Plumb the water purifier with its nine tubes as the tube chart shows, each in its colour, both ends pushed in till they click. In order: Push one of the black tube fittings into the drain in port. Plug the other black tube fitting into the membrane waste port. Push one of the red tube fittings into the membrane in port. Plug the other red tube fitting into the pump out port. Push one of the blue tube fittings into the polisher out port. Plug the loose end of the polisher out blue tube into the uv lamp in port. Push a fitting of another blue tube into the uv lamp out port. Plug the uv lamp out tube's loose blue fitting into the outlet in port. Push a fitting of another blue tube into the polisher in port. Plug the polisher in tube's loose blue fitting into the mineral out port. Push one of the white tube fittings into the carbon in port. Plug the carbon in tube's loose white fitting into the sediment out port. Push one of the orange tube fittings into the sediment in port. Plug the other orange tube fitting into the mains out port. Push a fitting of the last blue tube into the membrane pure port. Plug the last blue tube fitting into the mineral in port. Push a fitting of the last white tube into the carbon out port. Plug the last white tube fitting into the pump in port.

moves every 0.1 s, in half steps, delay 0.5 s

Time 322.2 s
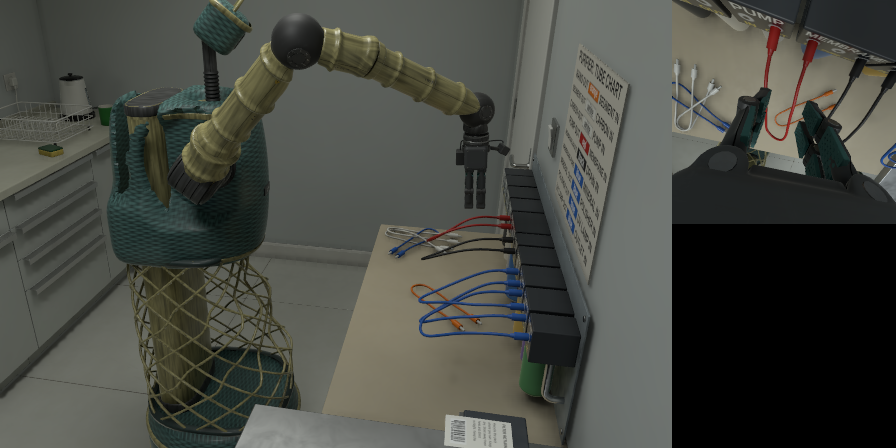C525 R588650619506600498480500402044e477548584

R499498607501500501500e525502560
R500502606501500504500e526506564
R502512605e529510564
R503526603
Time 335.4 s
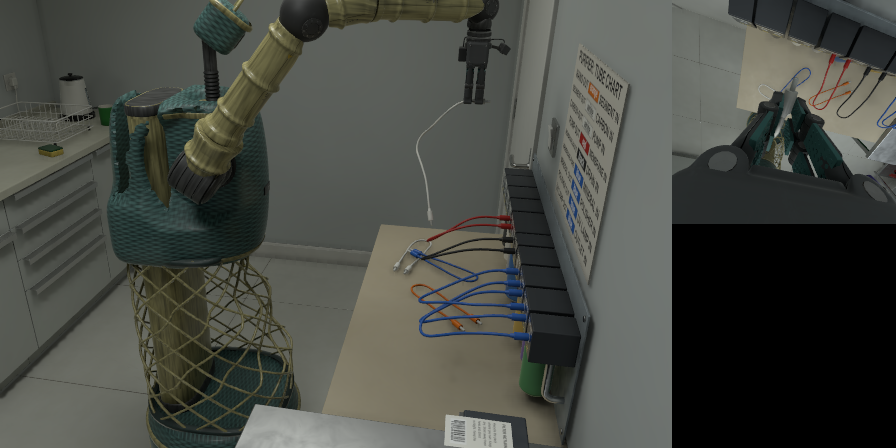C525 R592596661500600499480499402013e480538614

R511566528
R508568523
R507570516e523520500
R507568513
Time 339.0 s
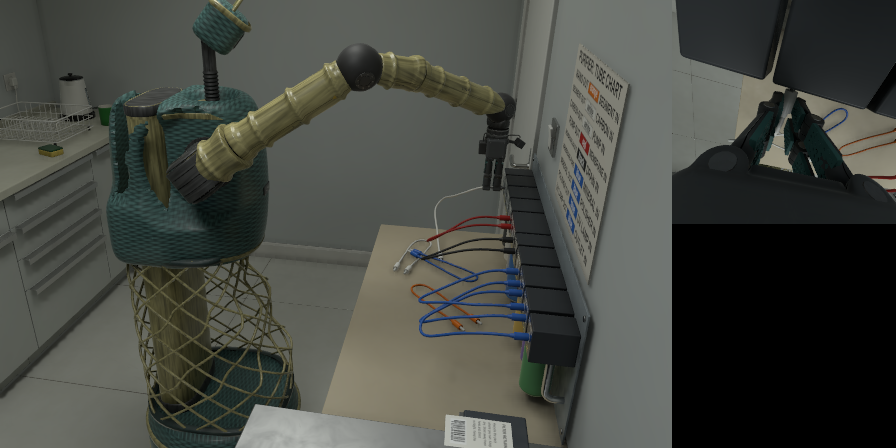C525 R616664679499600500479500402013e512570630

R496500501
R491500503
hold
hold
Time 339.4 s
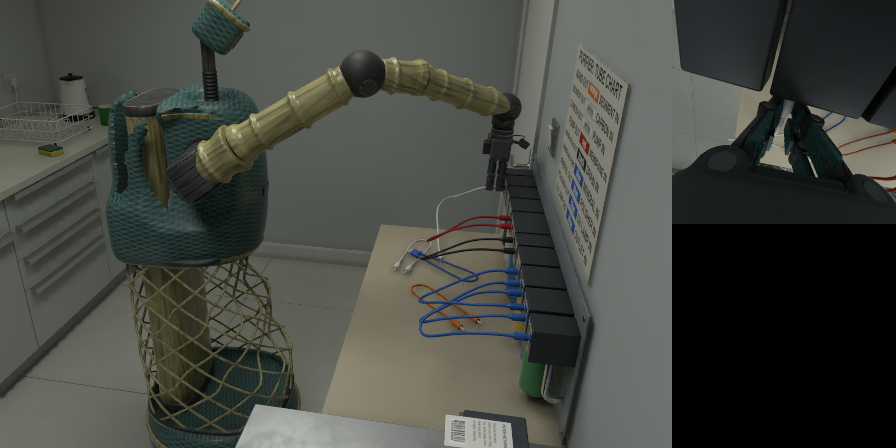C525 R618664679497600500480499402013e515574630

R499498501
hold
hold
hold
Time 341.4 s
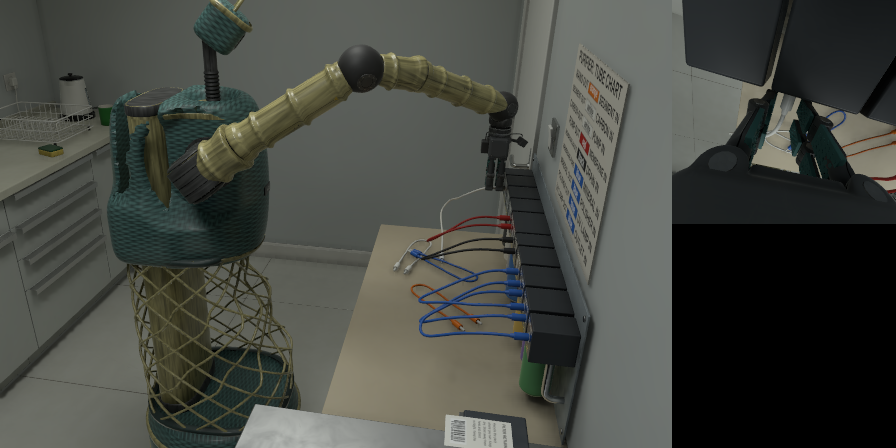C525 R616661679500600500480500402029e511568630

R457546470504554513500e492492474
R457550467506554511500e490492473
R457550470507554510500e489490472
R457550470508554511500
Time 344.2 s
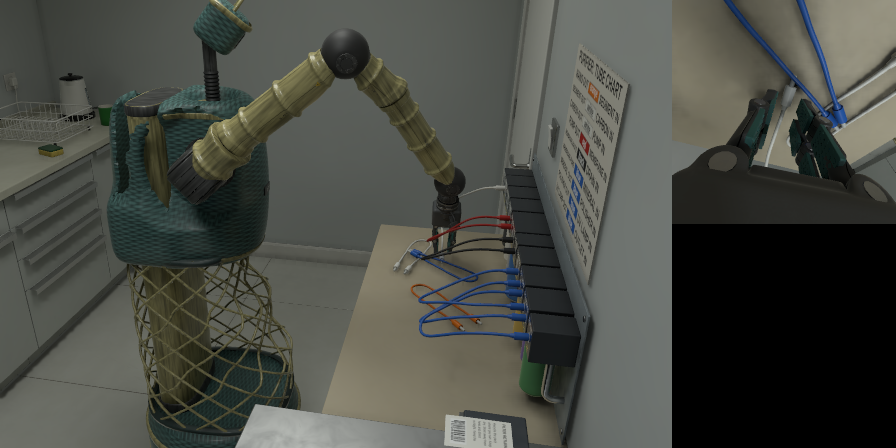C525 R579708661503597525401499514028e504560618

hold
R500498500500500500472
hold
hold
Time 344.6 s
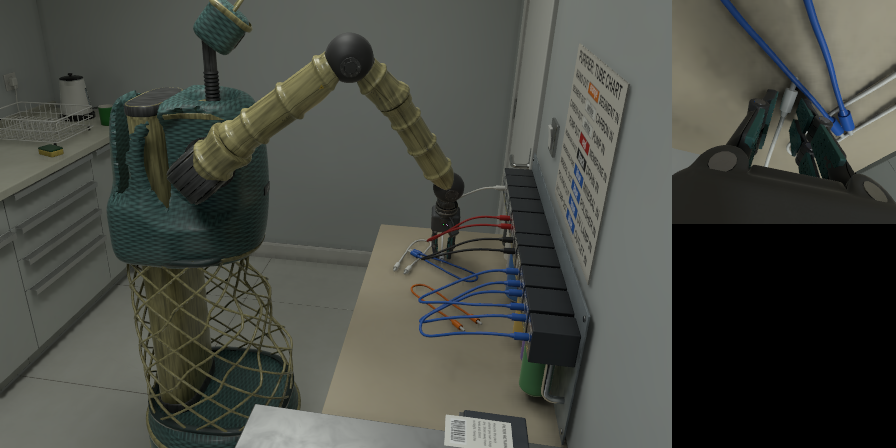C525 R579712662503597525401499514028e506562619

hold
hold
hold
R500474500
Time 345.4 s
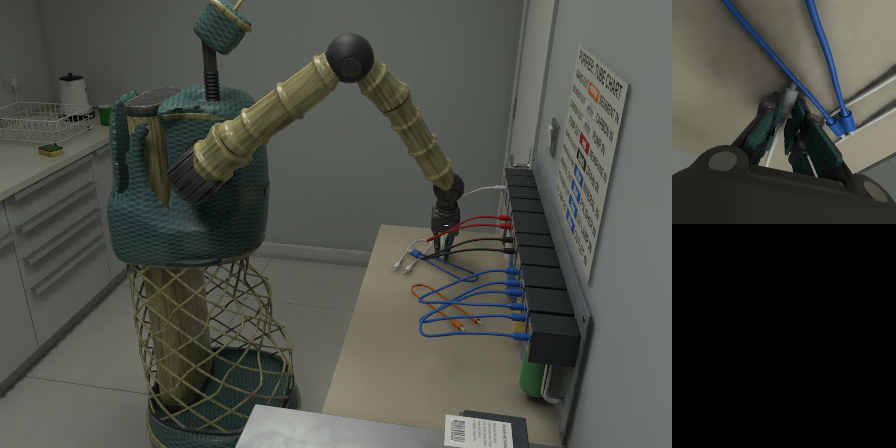C525 R579711662503597525401499514013e506562619

R513408490487442498500
R513406490487442498500e475476491
R513408490489442497500e476478487
R513408490489442494500e473478487
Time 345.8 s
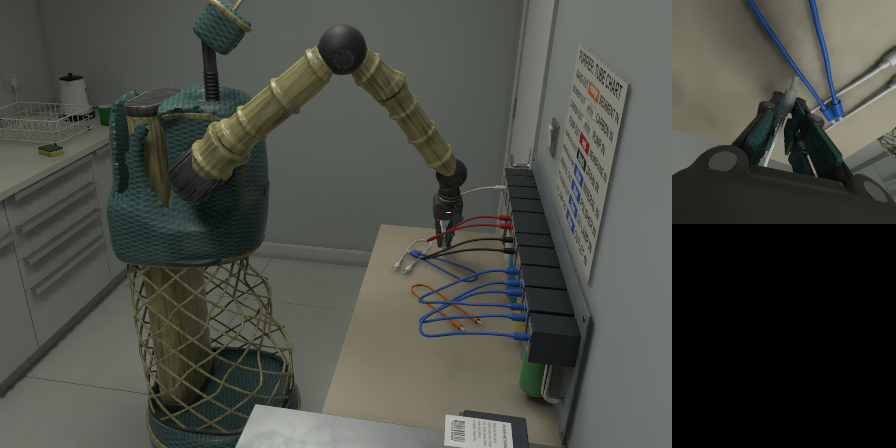C525 R579699662500597523400500500013e501557618

R514408492489442494500
R519412487490442493500
R526420483492442491500
R540436475494442491500
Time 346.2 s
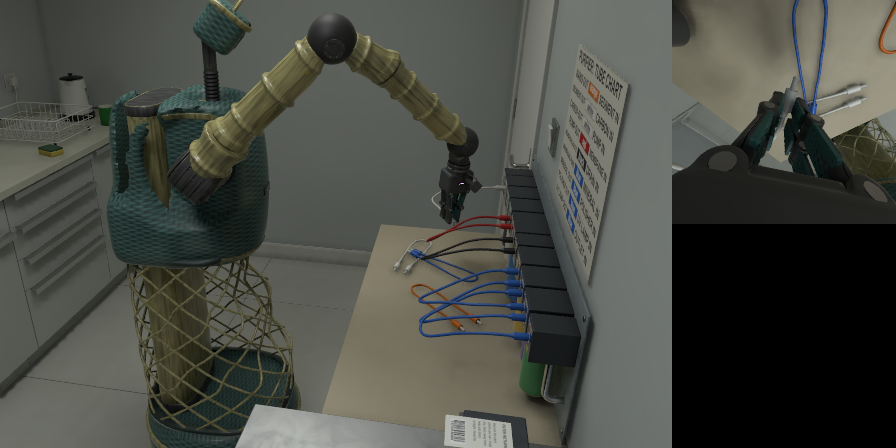C525 R582679659494599513409500458013e495551617

R554454467494444491500
R561482465494450491500e523530466
R557510470496460493500
R543536481499476496500
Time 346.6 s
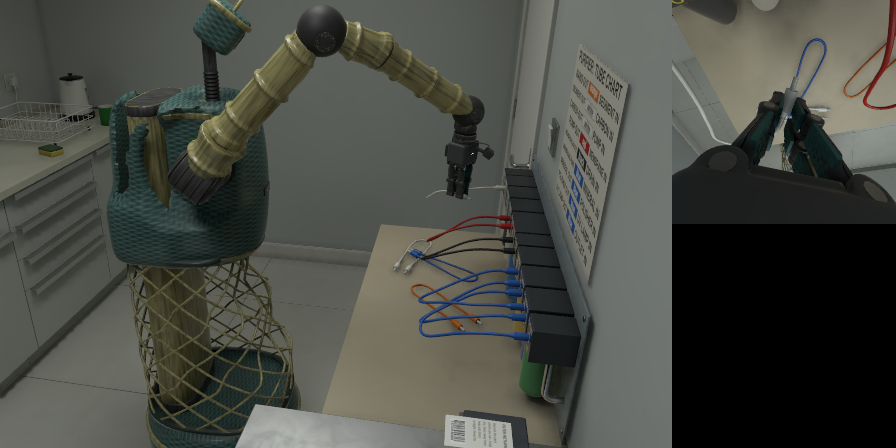C525 R587657656498600502441500419013e488546613

R530554490500492497500
R521556496
R514548497
R507528499
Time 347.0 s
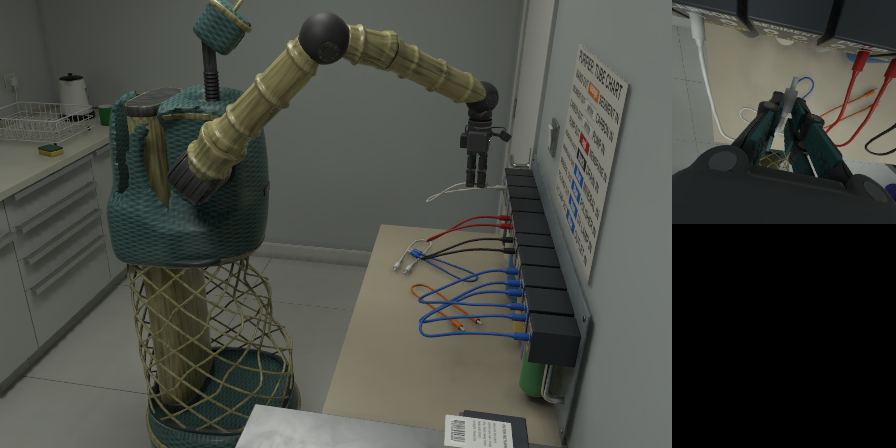C525 R598651650503600499472500404013e491549607

hold
R499498501
hold
hold
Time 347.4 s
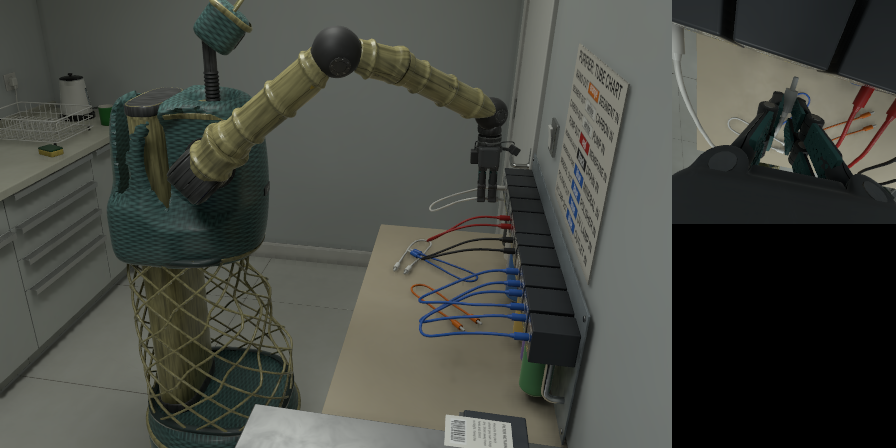C525 R604662647504600499479500402013e498557606

R504502499
R508502500
R510500499
R511500497e507508496
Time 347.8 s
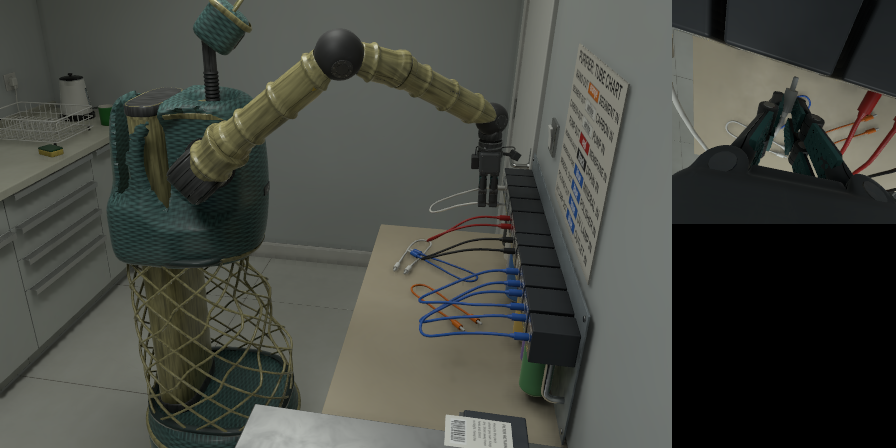C525 R605664647505600499479500402013e499558606

R511500497e507510496
R514500497e508510500
R520500497e510512502
R526500495
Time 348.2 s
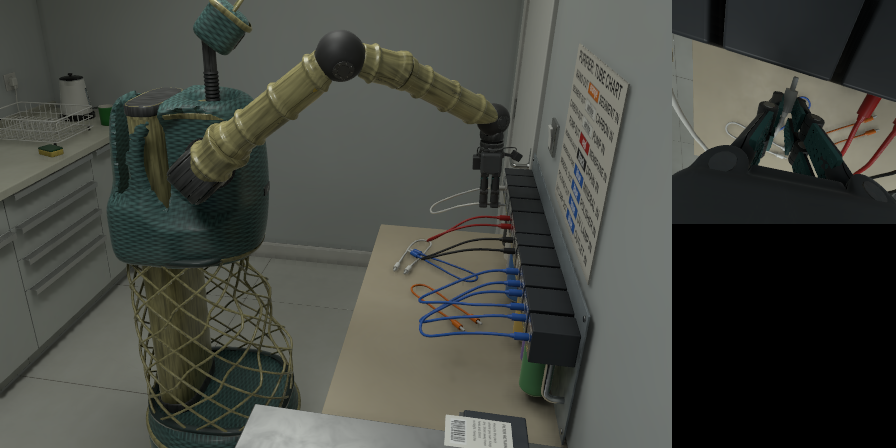C525 R606665647504600499479500402013e500559607

R530500493
R535502493
R533502493
hold
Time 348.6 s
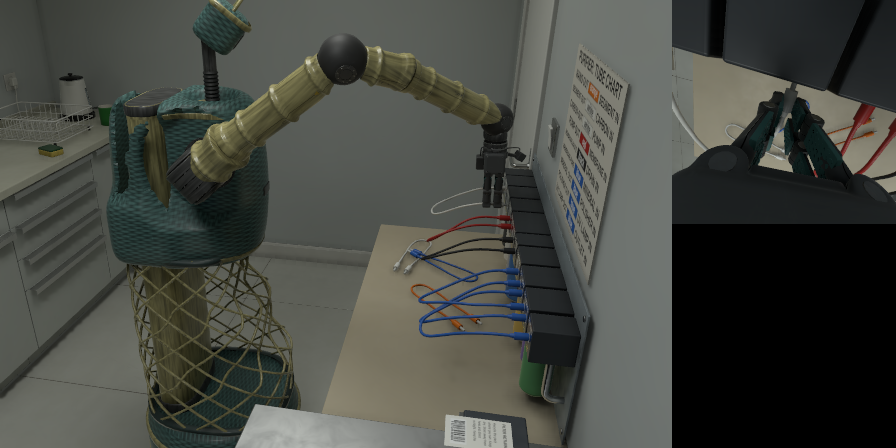C525 R609664646504600499479500402013e502561606

R509502497
R494502500
R493500501
R493500501
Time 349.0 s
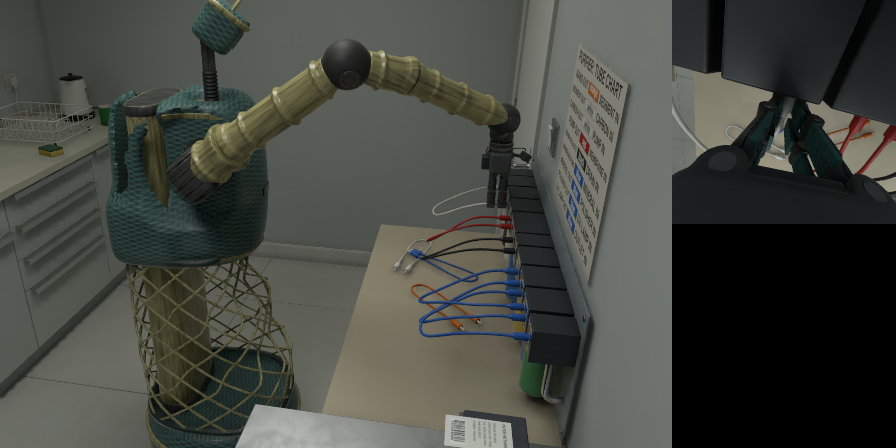C525 R611664646502600499479500402013e505564607

hold
hold
R499498501
hold
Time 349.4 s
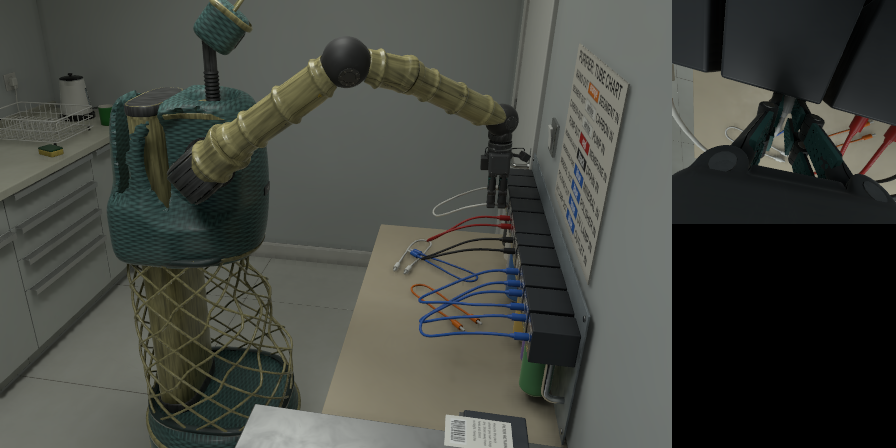C525 R611665646505600499479500402013e503562607

hold
hold
hold
R499498501
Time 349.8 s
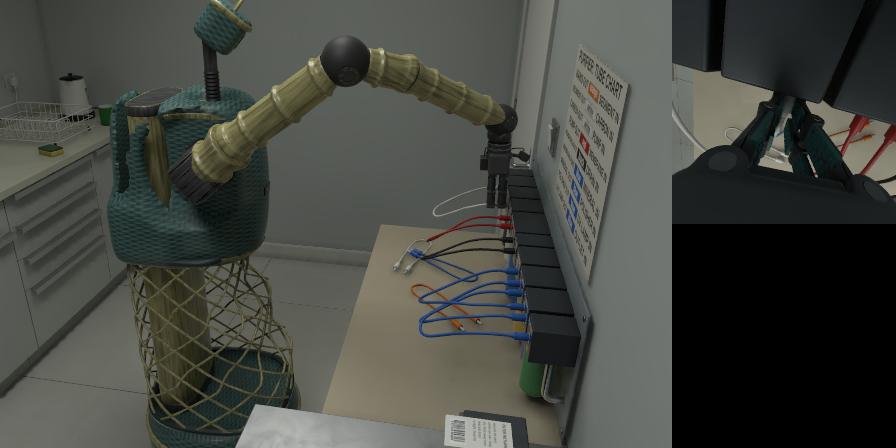C525 R611665646505600499479500402013e503562607

hold
hold
R500500500500500500516
hold
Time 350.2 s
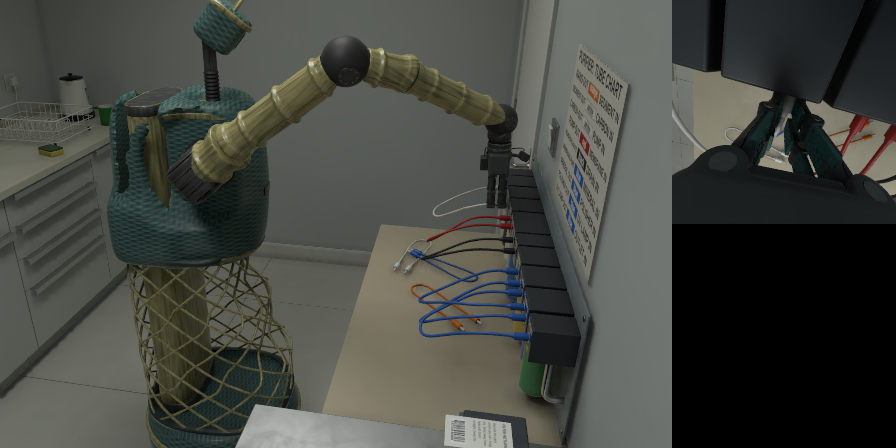C525 R611665646505600499479500402013e503562607

hold
hold
R496492501
R489468503
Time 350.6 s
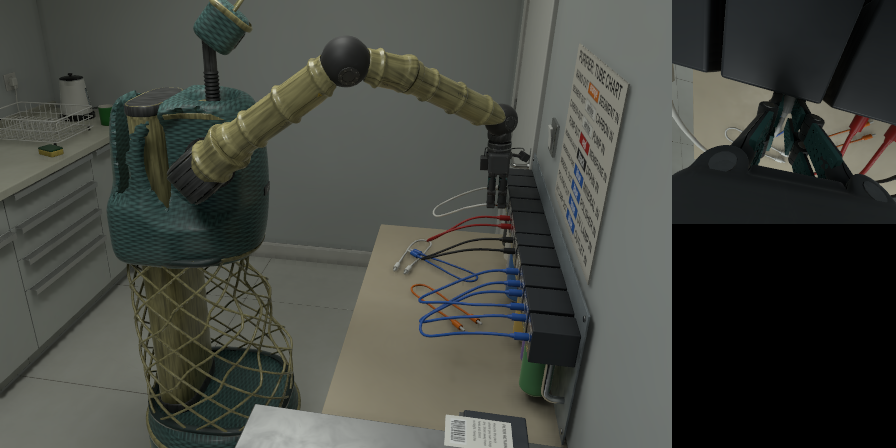C525 R611665646505600499479500402013e503562607

R476444498500502500515
R455434485500506500500
R437442467500510500500
R423466450500516500500e433450457
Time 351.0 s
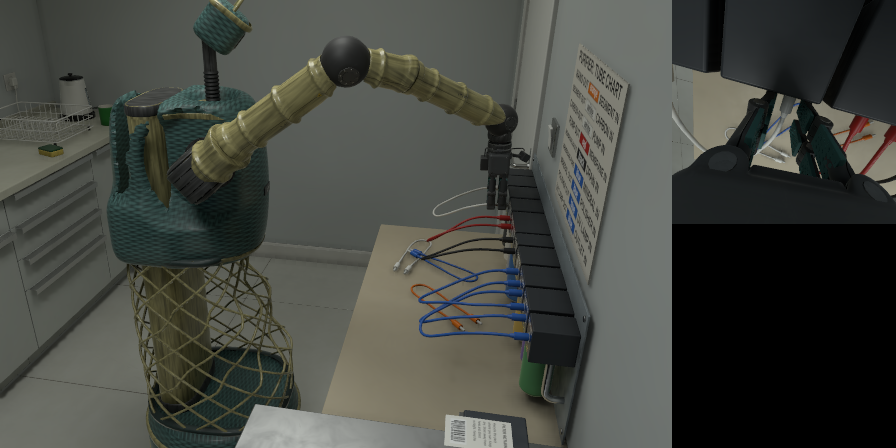C525 R611665646505600499479500402029e503562607

R414488441500518503500
R414498438501518504500
R414498438501520501500
R413498440500520503500e427466457
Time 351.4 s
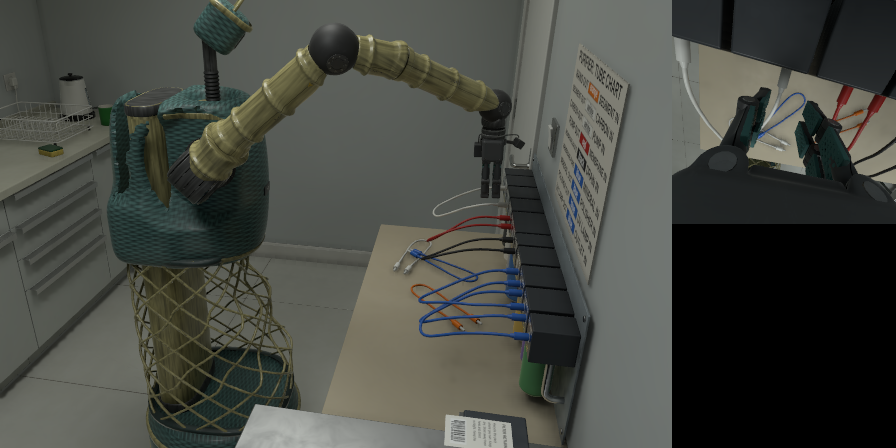C525 R604653644505600499476500403044e496555606

R412496438500520503500e428470458
R413498437500520503500e426470461
R414498438500520503500
R414496438500518503500
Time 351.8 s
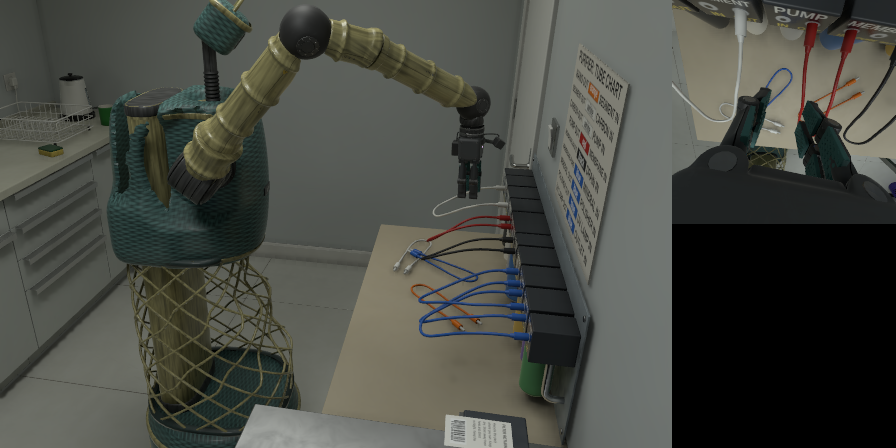C525 R586650631504600499463500407044e481545596

R414498438500518503500
R414504438500520503500e425486467
R420516438500522503500
R429536438500524503500
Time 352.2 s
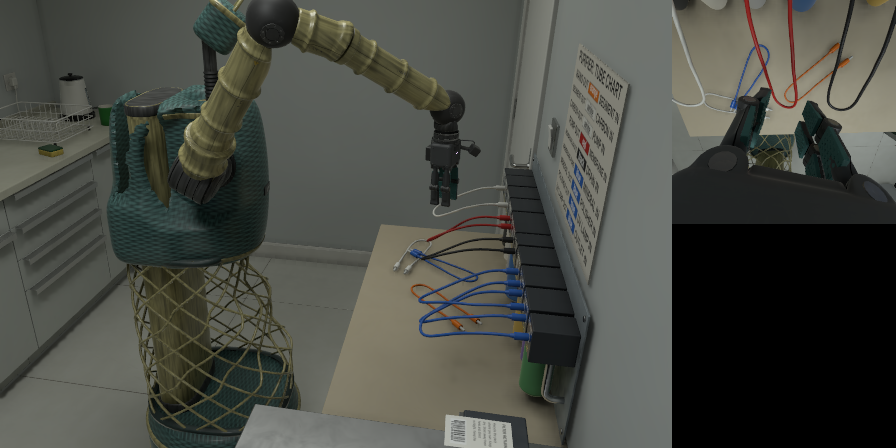C525 R566650617503600499449501414044e464537587

R441558443500524503500
R460578453500524503500e504510484
R475592460501522501500
R488598467501520501500
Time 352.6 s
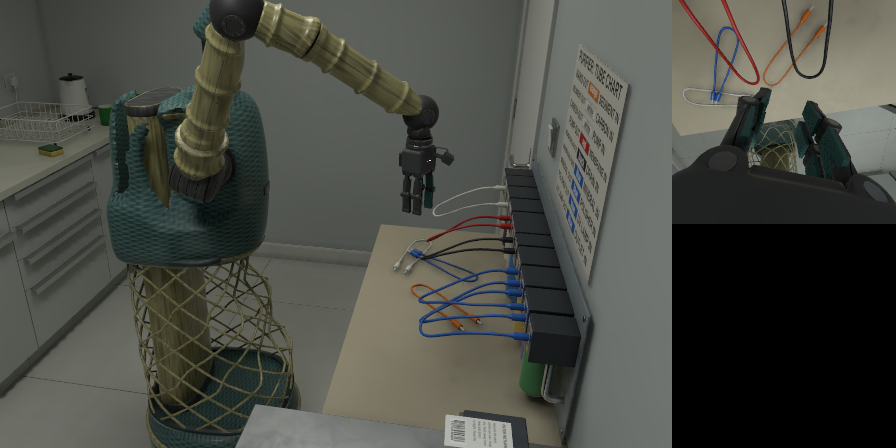C525 R548650603502600499437501422044e447533579

R493598473500520503500
R499598476499520501500e568528501
R507596473500518500500
R524584471501516499500
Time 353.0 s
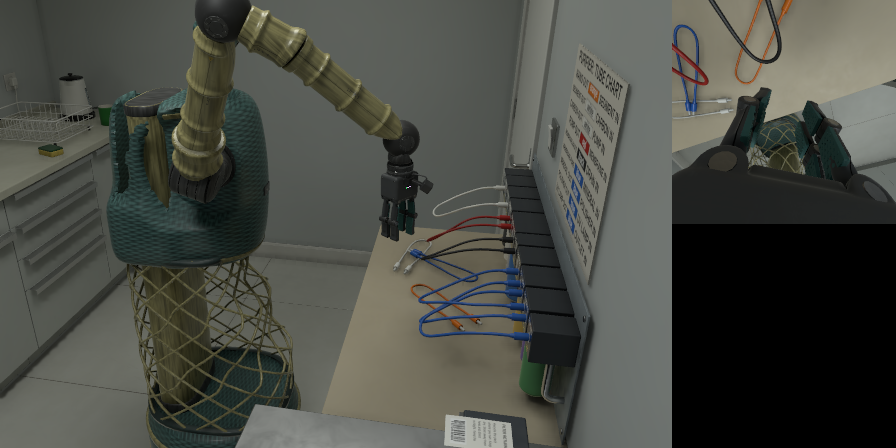C525 R536667590501600500423501437044e443534574

R543566475500512500500
R558544479
R568526484499502499500e548540489
R572516485
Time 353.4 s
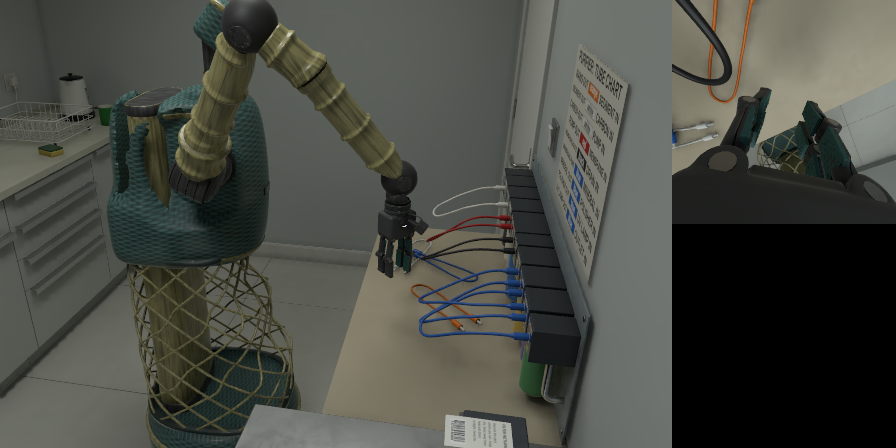C525 R536689584499600500414499449044e457541574

R574514484
R577512487
R572510488
R562508489e533536493
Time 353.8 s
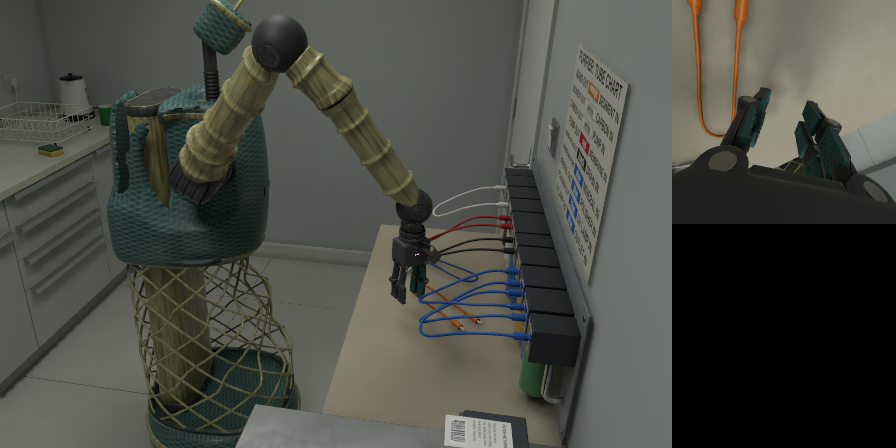C525 R546700580499600501411499454044e468548573

R550506491
R528504495
hold
hold
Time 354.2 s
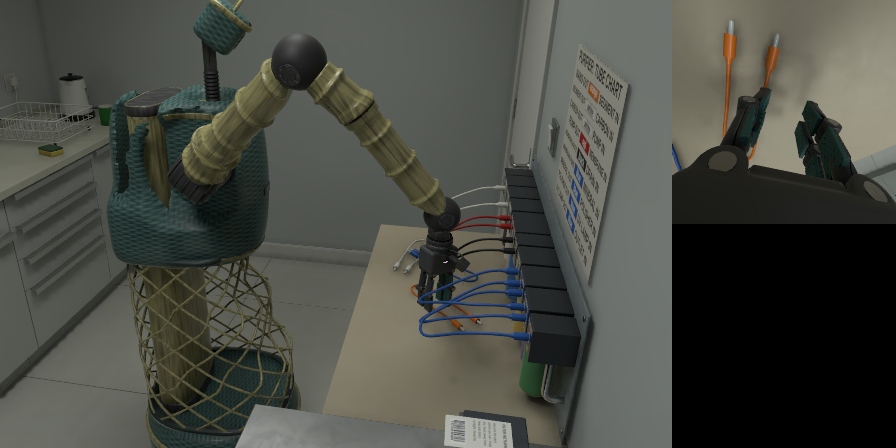C525 R564704576499600501411499454044e481559571

hold
hold
hold
hold
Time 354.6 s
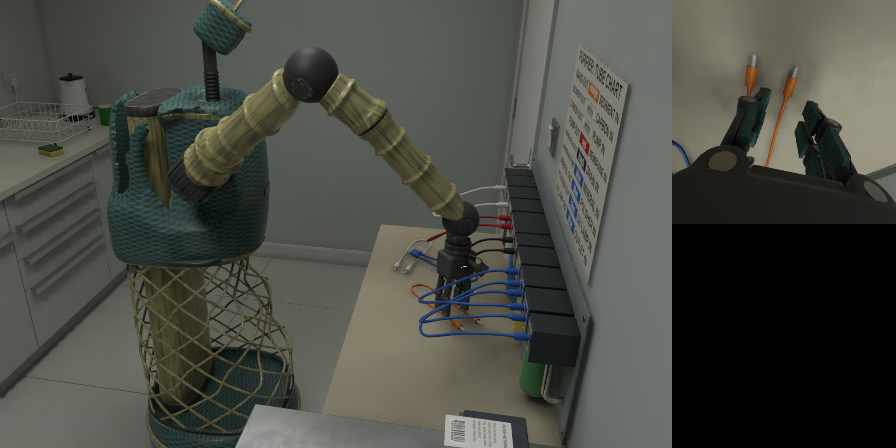C525 R571705575499600501411500454044e484563571

hold
R503512492500500500484
R507526485
R506532489
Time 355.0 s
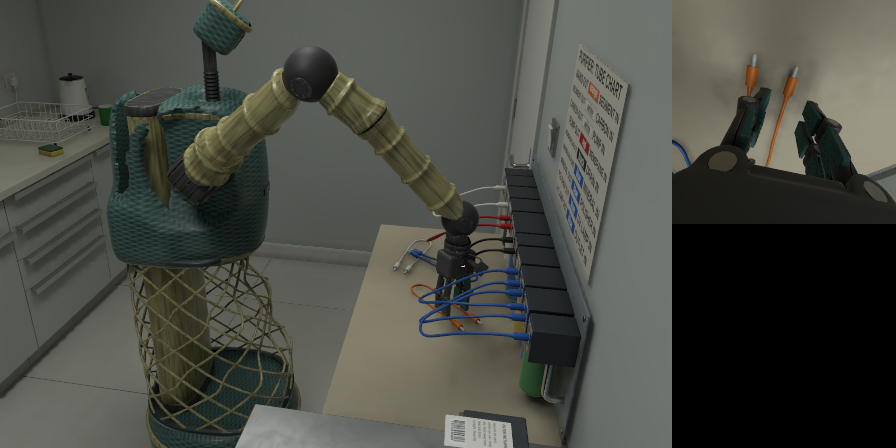C525 R571705575500600501411500454044e484563571

R501528496
R500522500
R499518501
R499512501
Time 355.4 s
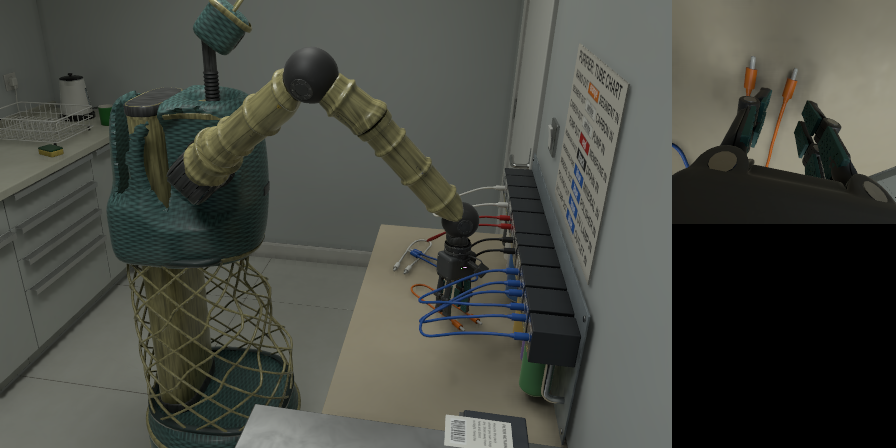C525 R572707573500600501411500454027e486565570

hold
hold
R500498503500498500472
hold
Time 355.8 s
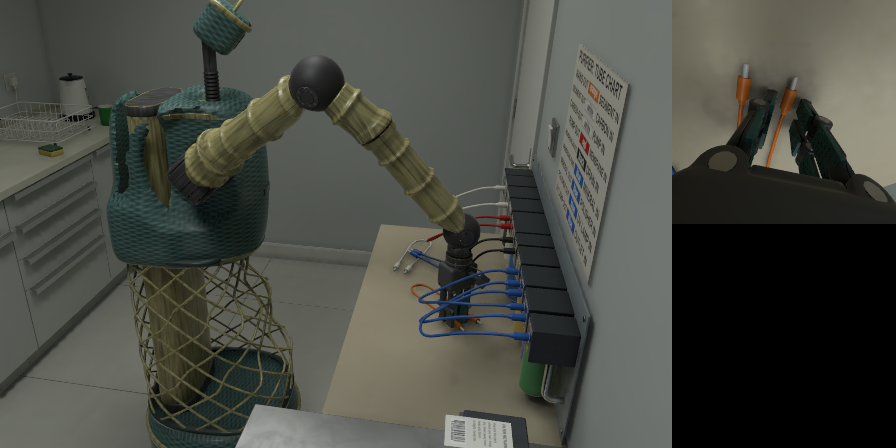C525 R572712572500600501411500454028e488567569

R500500500
hold
hold
hold
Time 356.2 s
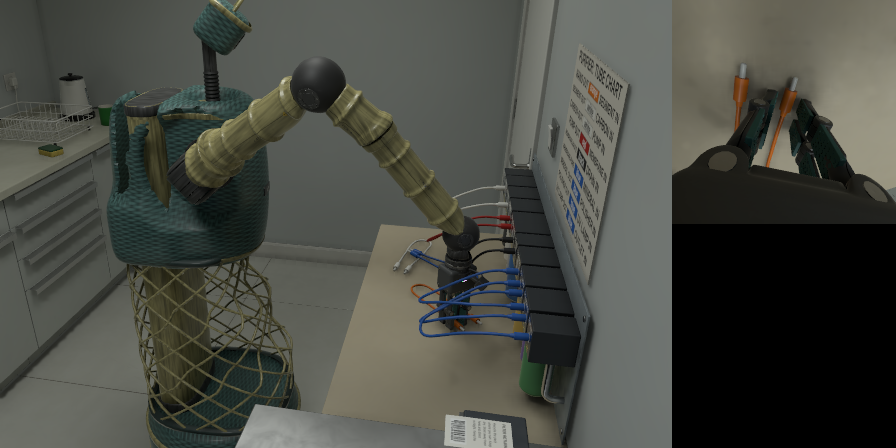C525 R572713572500600501411500454027e488568570

hold
hold
R497476497
R494450491e470476490
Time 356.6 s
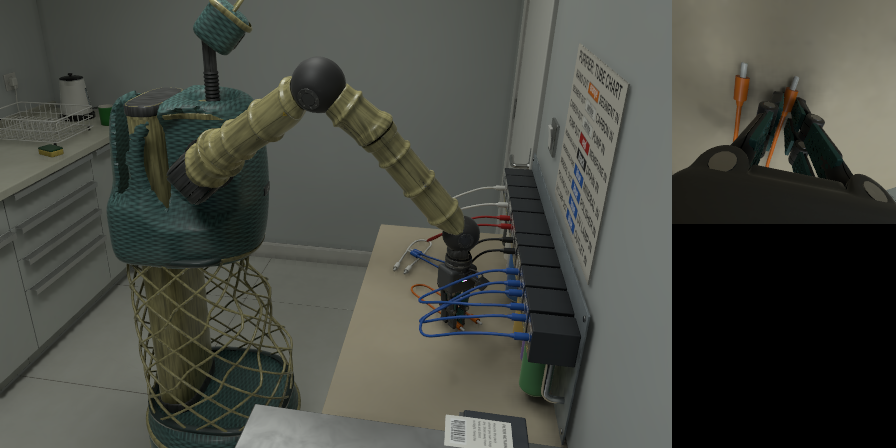C525 R572713572500600501412500453013e488568569

R485430473500496500500
R475422454500490500500
R470418446500486503500
R470414446500486503500e428472464
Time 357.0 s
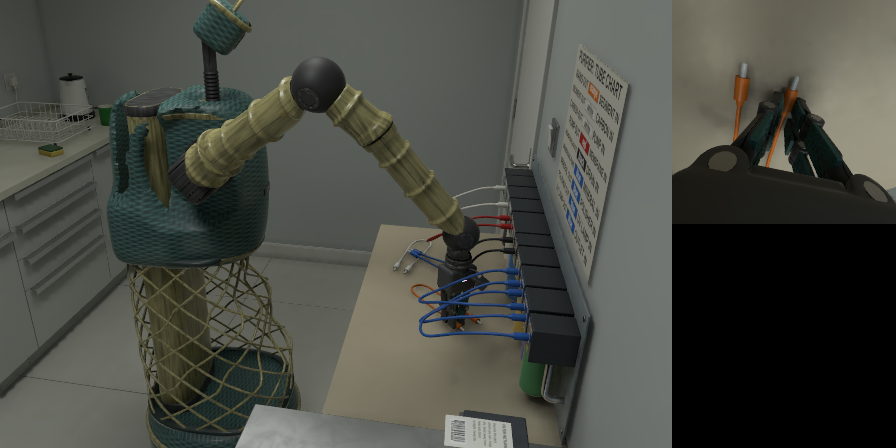C525 R572713572500600501412500453013e488568569

R474406459499486501500e427470471
R476398473499486501500e434466484
R483394488499486501500e441464496
R487392498500486500500e446466502
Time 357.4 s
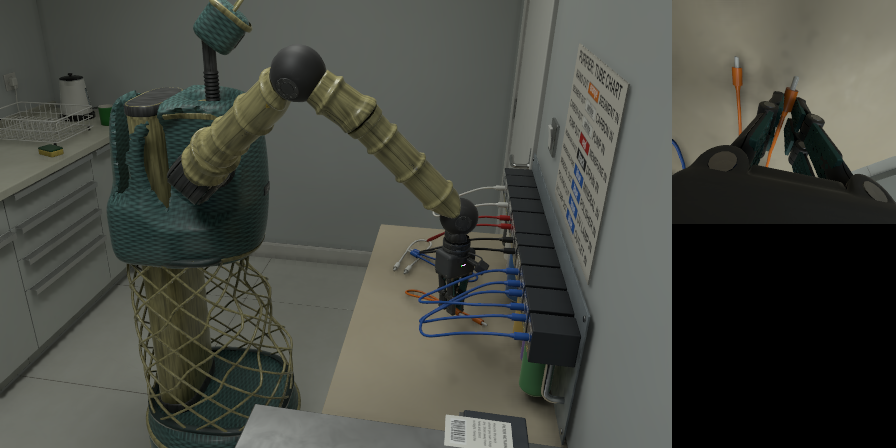C525 R567695563500600501415500447013e474560563

R487392504499488501500e449468505
R489390506499488501500
R490392513500486500500
R494394525500484500500e464474512
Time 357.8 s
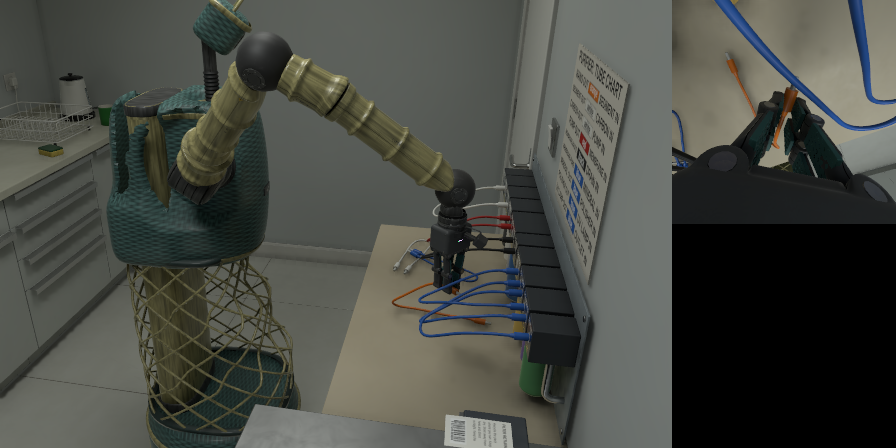C525 R562676556500600501420500440013e462554559

R501404547499484501500e477476520
R506418567500482503500e491476528
R513440585501482501500e504476535
R520460598500484500500e516478540
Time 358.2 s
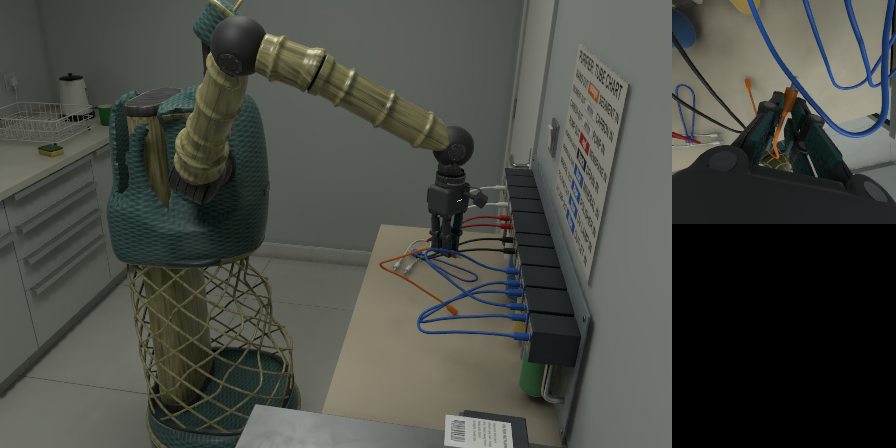C525 R560653557500600500427500432013e450547560

R523476604500486500500e524482541
R524484605500486500500e528486543
R524486605501486499500e531488543
R523486606501488499500e531490543
